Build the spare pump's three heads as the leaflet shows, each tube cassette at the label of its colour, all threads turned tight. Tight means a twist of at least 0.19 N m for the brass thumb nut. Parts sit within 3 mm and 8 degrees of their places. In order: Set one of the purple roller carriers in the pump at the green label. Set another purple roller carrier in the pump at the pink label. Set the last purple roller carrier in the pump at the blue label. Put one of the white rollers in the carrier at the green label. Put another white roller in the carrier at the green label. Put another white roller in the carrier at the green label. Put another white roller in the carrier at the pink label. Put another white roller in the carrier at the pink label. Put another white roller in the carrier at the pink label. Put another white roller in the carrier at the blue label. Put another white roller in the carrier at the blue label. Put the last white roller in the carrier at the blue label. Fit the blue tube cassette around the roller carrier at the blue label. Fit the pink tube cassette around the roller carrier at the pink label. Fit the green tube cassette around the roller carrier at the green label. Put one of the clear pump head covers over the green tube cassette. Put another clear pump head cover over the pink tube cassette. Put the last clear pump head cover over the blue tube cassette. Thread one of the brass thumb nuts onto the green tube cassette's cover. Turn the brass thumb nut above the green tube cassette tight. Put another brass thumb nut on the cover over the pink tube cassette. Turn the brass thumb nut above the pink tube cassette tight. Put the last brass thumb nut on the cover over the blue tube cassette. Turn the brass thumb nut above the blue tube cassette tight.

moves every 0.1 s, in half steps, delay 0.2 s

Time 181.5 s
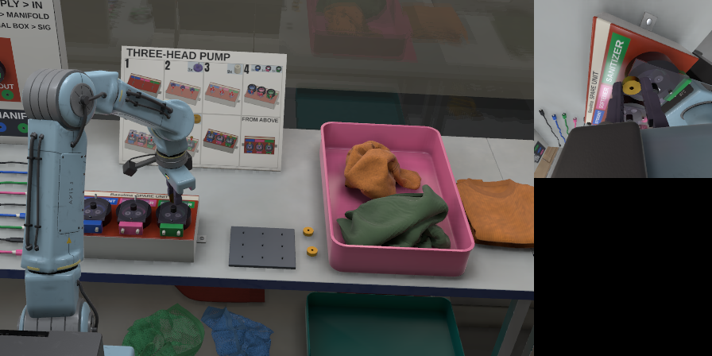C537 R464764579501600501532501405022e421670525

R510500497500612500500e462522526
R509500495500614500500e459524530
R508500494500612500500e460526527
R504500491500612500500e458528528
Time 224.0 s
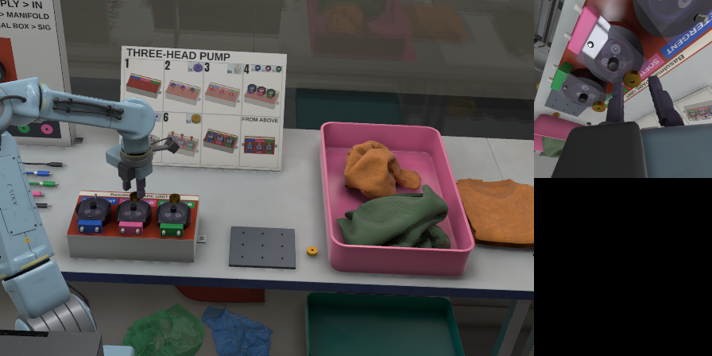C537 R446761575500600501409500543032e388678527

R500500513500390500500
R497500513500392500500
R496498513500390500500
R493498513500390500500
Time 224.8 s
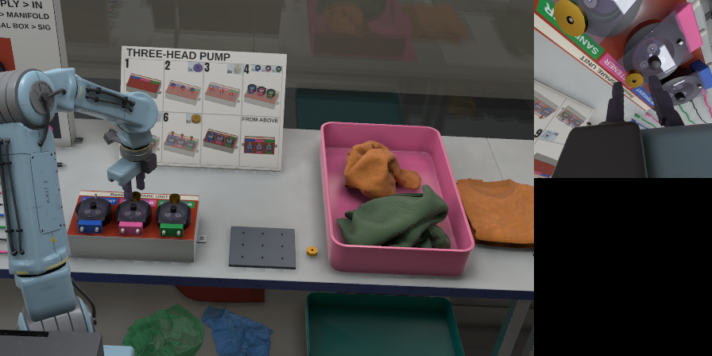C537 R444761580501600501467501406032e409668520

R486500498500392500500
R487500496500390500500
R489500492500392500500
R490500489500390500500
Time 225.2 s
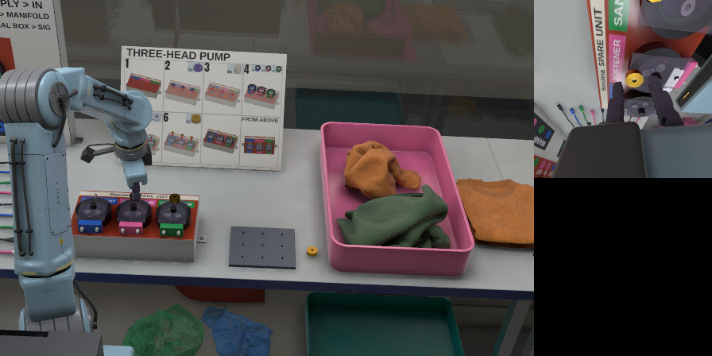C537 R441761580501600501549501413032e415665516

R492500488498390501500
R495500487500390500500
R497500486500392500500
R500500487500392500500
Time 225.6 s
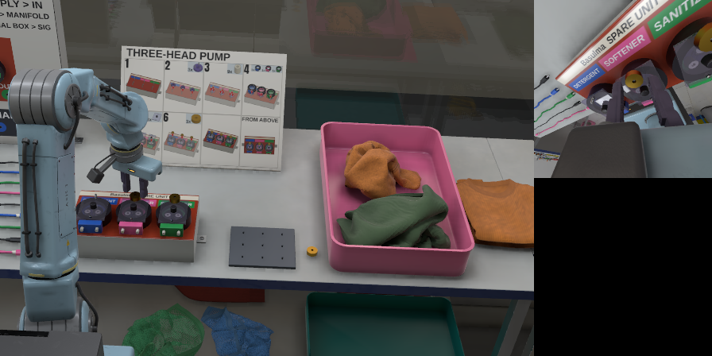C537 R440761577500600501598500478032e421663513

R503500487500394500500
R505500488500396500500
R508500489500396500500
R509500491500396500500
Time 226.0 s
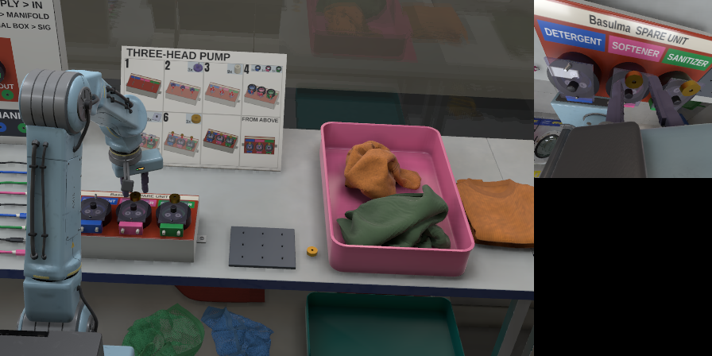C537 R440761574500600501583499556032e426662510

R512500492500396500500
R513500495500400500500e513500495
R513500498500402500500e512500496
R512500501500400500500
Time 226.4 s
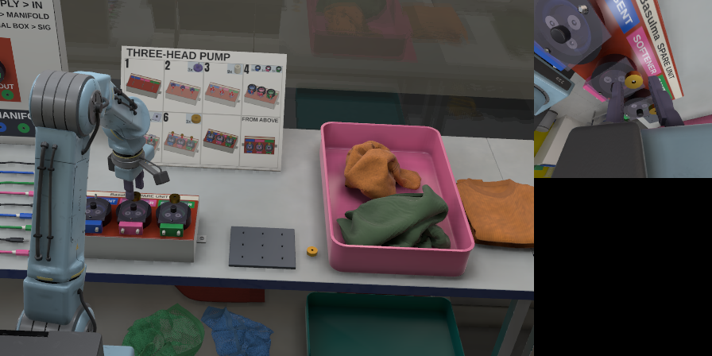C537 R443761573500600501519499598032e430661509

R513500503500398500500
R512502505500398500500
R511510508500398500500
R509516509500402500500
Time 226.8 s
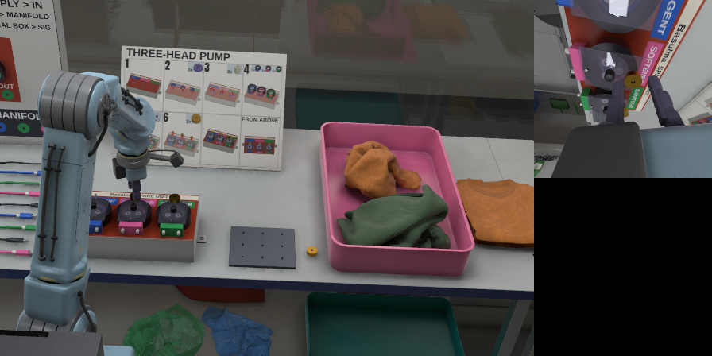C537 R445761573501600501446500584032e434662509

R504514507500436500500
R498506505500474500468
hold
hold
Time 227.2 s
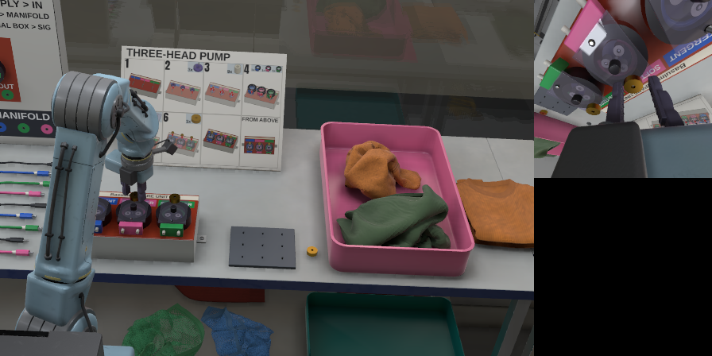C537 R446764575501600501413500549031e438663511

hold
hold
hold
R498500501501506502500
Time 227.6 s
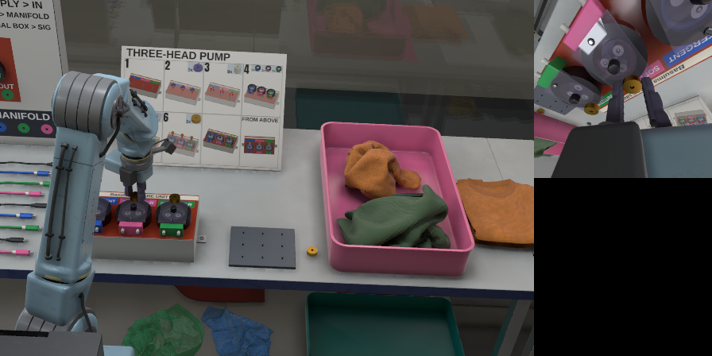C537 R446764575501600501413500549024e438663511

R496500497501540502500
R493500495500580500500
R489500497500600500500
R489500497500606500500
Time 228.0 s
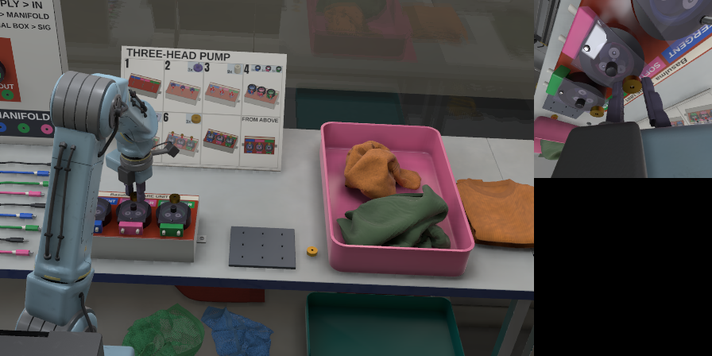C537 R445764574501600501432500573024e436663510

R488500499500608500500
R487500502500604500500
R488500504500604500500
R488500506500606500500
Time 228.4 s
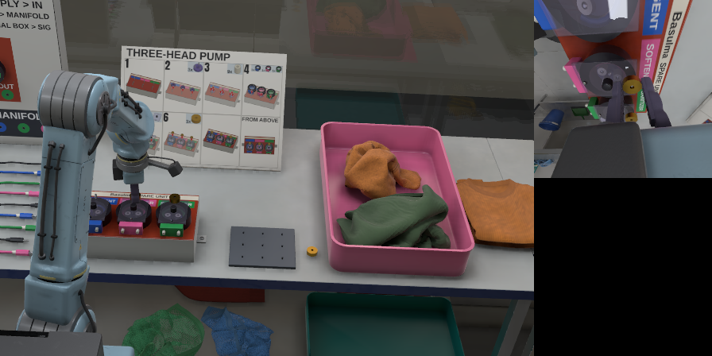C537 R443764573501600500504500600024e431662511

R488500508500606500500
R491500509502606499500
R492500511502608499500
R495500512500608500500
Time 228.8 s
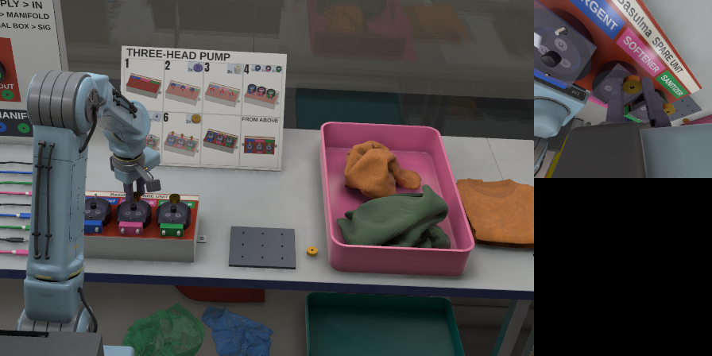C537 R441764574500600500575499567024e426663512

R496500513500608500500
R497500513502608499500
R500500513502610499500
R504500512500612500500
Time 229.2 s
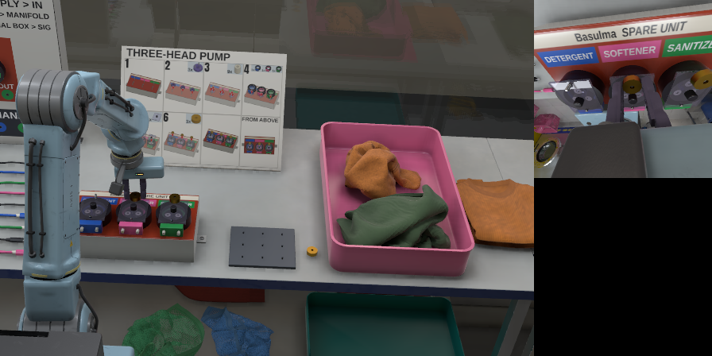C537 R440764577500600501600500490024e422664514

R505500511500616500500
R507500510500614500500
R508500507500614500500
R509500504500616500500e463512516
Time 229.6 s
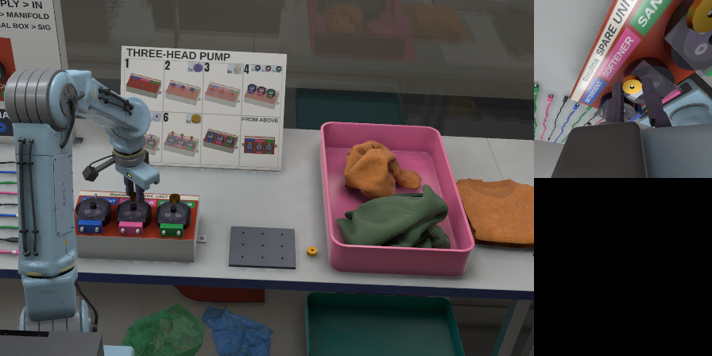C537 R441764579500600501558500419024e416665517

R510500502500616500500
R511498499500614500500
R510498497500614500500
R508498494500616500500
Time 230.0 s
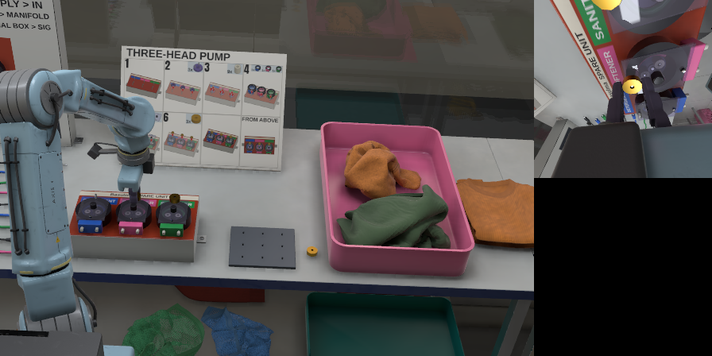C537 R444764579500600501474501403024e409668521

R505498493500614500500
R504500491500596500500
R503500492500564500500
R502500495500534500500
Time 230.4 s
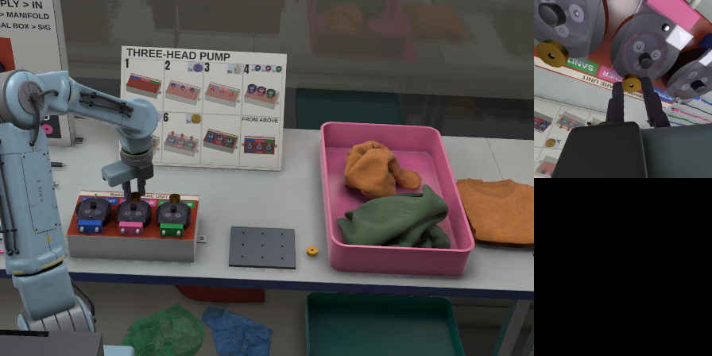C537 R445764578500600501412501453023e400672523

R501500497500514500500
hold
hold
hold
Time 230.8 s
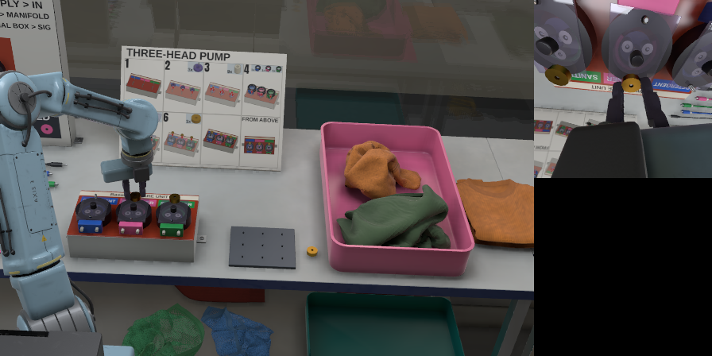C537 R446764578500600501406501467022e398673524

R499500498500502500510
R499500498500502500508
hold
hold
hold
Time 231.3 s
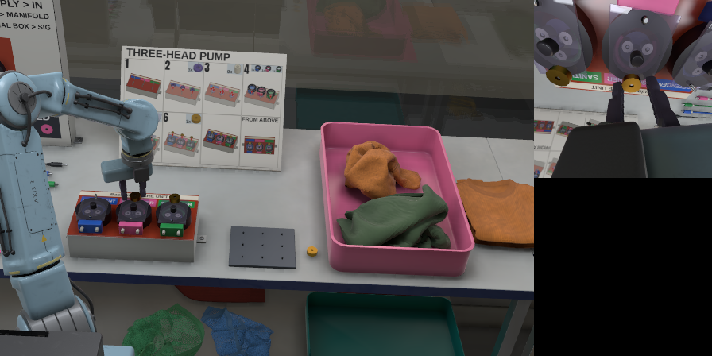C537 R446764578501600501405501468030e398672524

R500500500
R502498499
R504484500500496500500
R506468499500494500500
R523462497504472503500
R546468494506440504500
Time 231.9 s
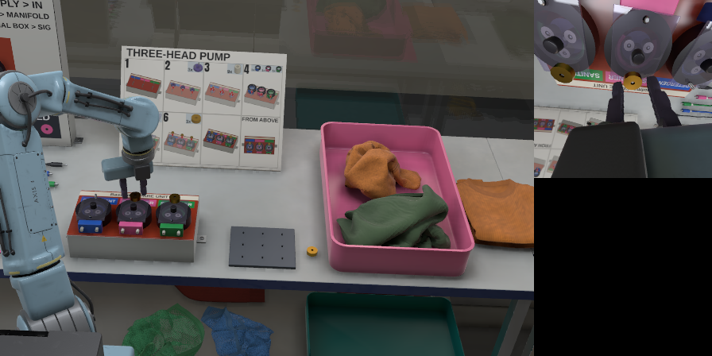C537 R447760577500600501406501465030e399671522

R563480491505424506500
R562492489505420506500
R563498490505418506500
R562500489504418507500
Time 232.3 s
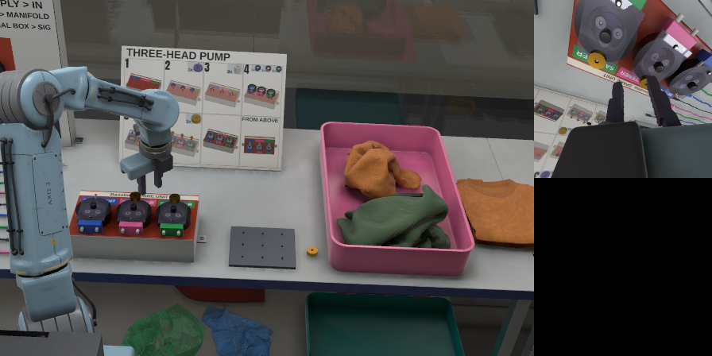C537 R458755576495600504436500423030e414666518

R562500489502418508500
R563500488502416508500
R564500485501416511500
R564500485498414510500
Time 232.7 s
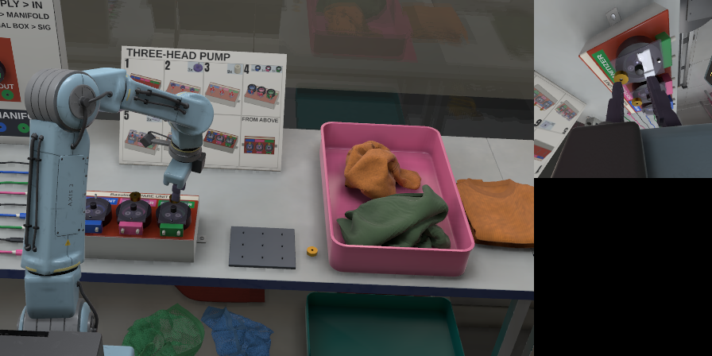C537 R472755573488599501494500400031e429667520

R569500485497410508500
R573500485496408509500e555524524
R574500482493406508500e552526523
R574500482493404508500e548524516
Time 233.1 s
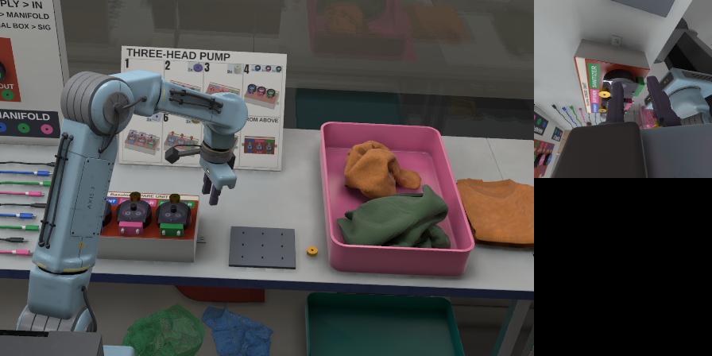C537 R488755569484598489558500418031e442671524

R580500481492400506500
R584502484490398503500
R588510482489396501500
R590530483488392499500
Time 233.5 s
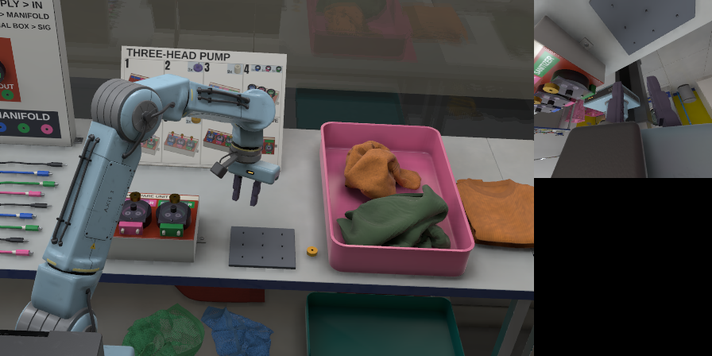C537 R505755565495596473598499480030e453676527

R591556485489392497500
R590584488490392494500
R591598489491394491500
R586596492493398490500
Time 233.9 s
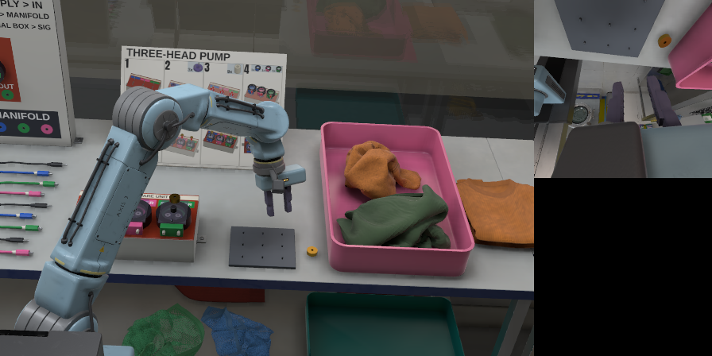C537 R526767562521593470582500558030e462681528

R569572494495414491500
R544540498499444494500
R521516501502470495500
hold
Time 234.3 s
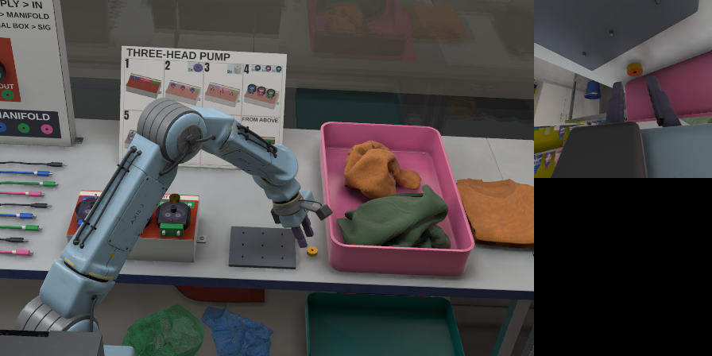C537 R541782561541590485533500594030e471686527

R500500500502498499500
hold
hold
R500506500
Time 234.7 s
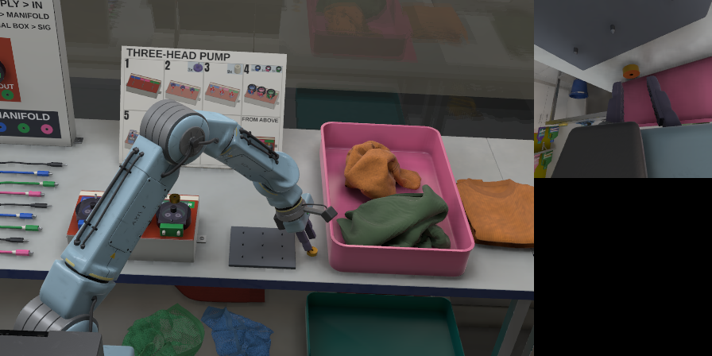C537 R542783560543590488527499596030e471686527

R504512498
R508518498
R510520497
R508518498
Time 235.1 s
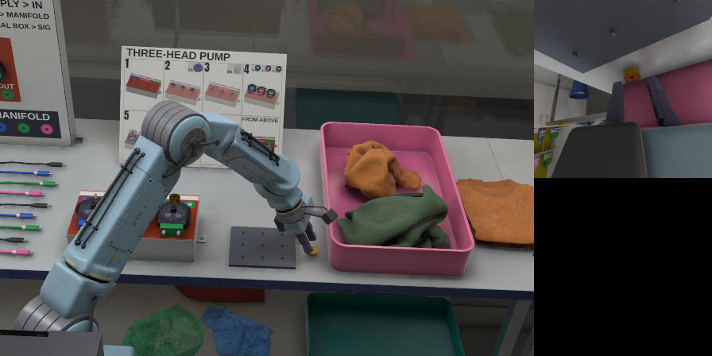C537 R543785560543590488528499596030e472687528

R505512497
R504506498
hold
hold
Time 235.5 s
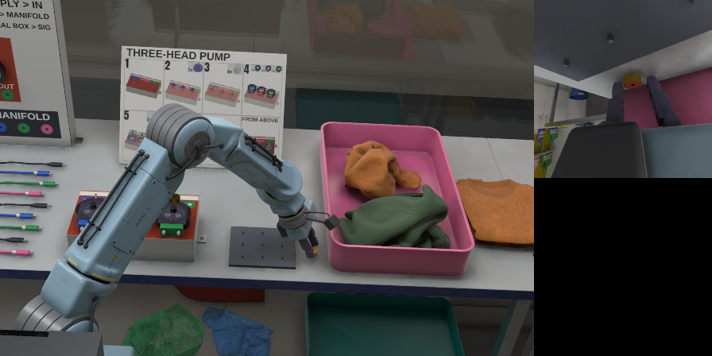C537 R544788560543590488528499596030e473689528

hold
R500500500500500500470
hold
hold
hold
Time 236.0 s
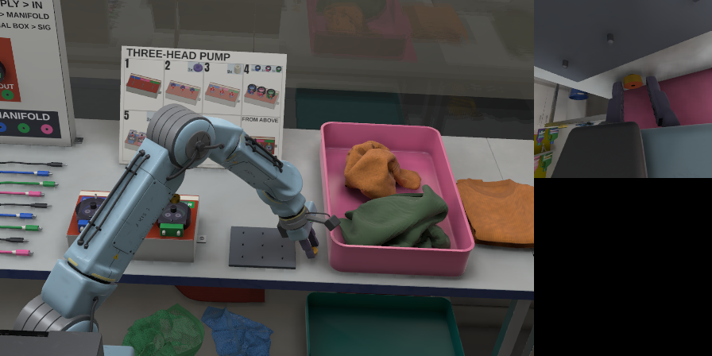C537 R544788560543590488528499596024e473689528

hold
hold
R494490501
R483476502
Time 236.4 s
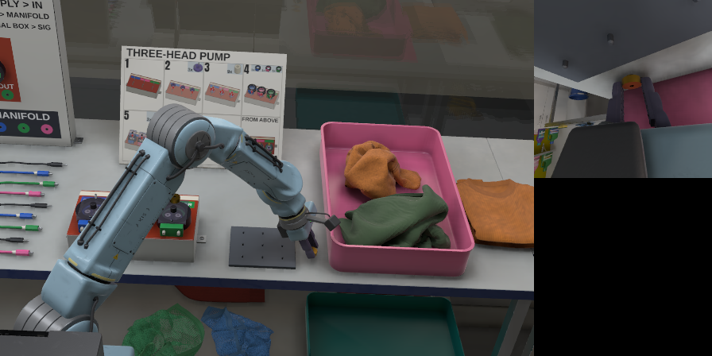C537 R544788560543590488528499596023e473689528

R454444506
R411402510
R381382514
R372384514
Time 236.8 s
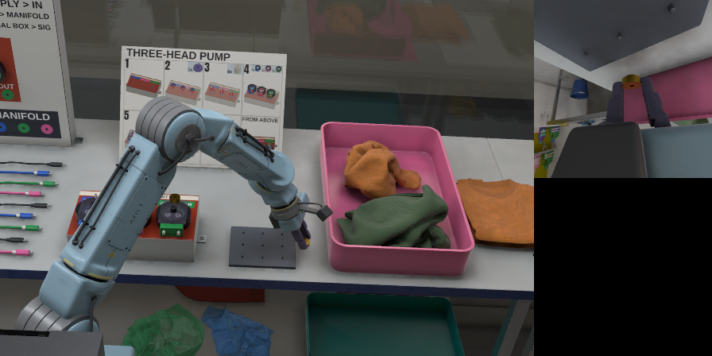C537 R533775561543590489527499596023e464679524

R368412514
R365450513
R364480515
R367496516
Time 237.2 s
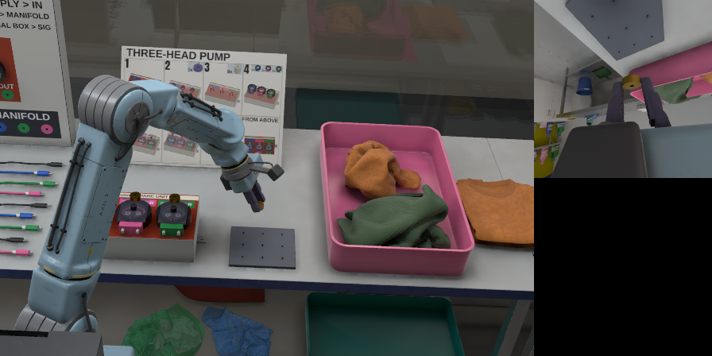C537 R504757564543590489527498596023e444666514

R369500515
R364502516
R366500515
R368500514
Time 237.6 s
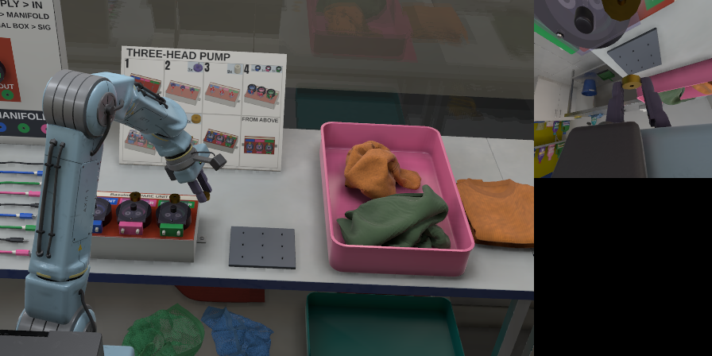C537 R475756568543590489528499596023e432662511

R366500515
R368502514
R368502514
R373504515
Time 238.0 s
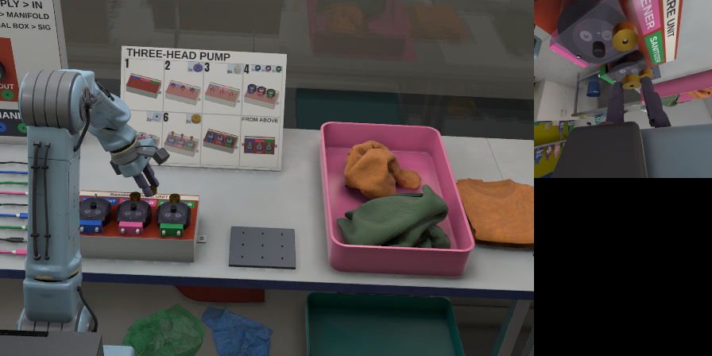C537 R445756571543590489528499596023e422662511

R396508513
R432514508
R466512504
R487508502
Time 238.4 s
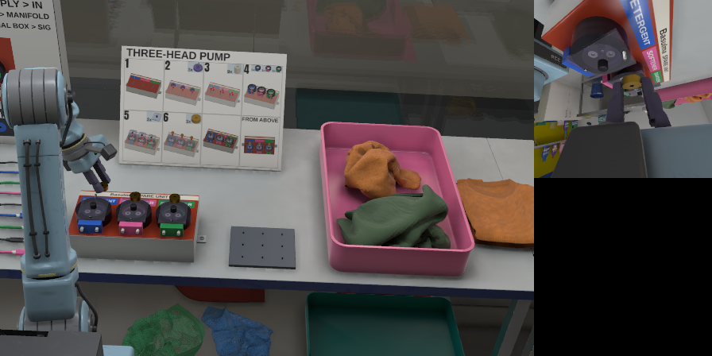C537 R423758573543590489528499596023e415664515

hold
hold
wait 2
R502502499
R502508499
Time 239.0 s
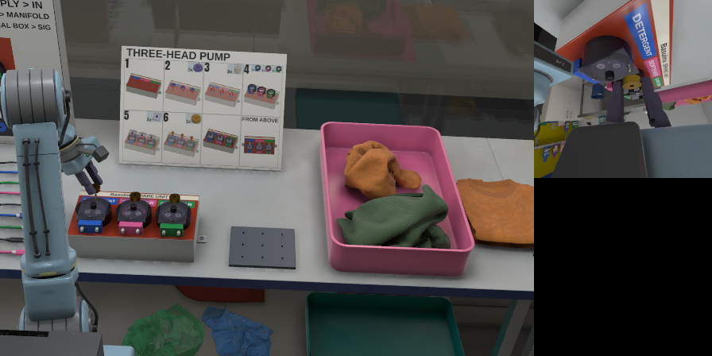C537 R421759574542590489528499596023e414665516

R500512500
R500516500
R500514500
R500510500
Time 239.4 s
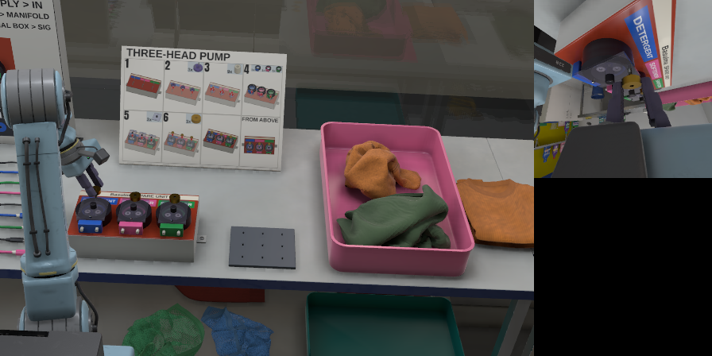C537 R421761573542590489528499596023e414665517

hold
hold
hold
hold
